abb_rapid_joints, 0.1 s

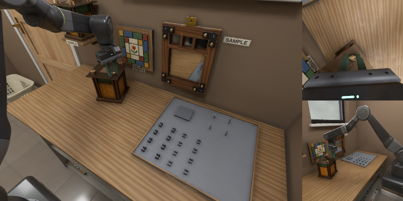R joints -22 52 58 0 70 127, 669 180 192, 0 0 -100, -97 24 0, 24. Torso joints 521. Base. Camera 187 -341 596, 64 40 -66, 51 -86 -3
MoveAbsJ [-22.4,51.9,58.1,-0.1,69.9,126.5], vmax, fine, tool0;
g_MoveTo 23.9;
Set_torso [521.4];
Set_base [0.0,0.0,0.0];

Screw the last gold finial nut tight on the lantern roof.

MoveAbsJ [-22.4,51.7,58.4,0.0,69.6,155.0], vmax, fine, tool0;
g_MoveTo 0.0;
